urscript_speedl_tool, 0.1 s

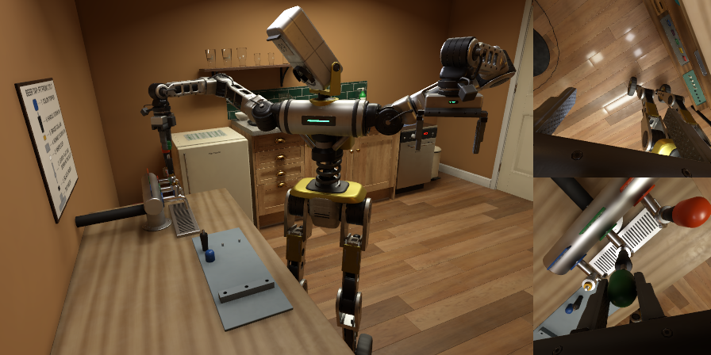R -411 307 1283, 0 100 -1, 15 1 99, 31. L 416 218 765, 0 100 0, -91 0 41, 110. Base. Camera 641, -2 34 94, 100 5 0

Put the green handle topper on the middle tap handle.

speedl(in_tool([0.000, -0.001, 0.006, 0.07, 0.00, -0.10]), a=5) # right
rq_move(255) # right
speedl(in_tool([0.000, 0.000, 0.000, 0.00, 0.00, 0.00]), a=5) # left
rq_move(0) # left
set_base([0.000, 0.000, 0.00])
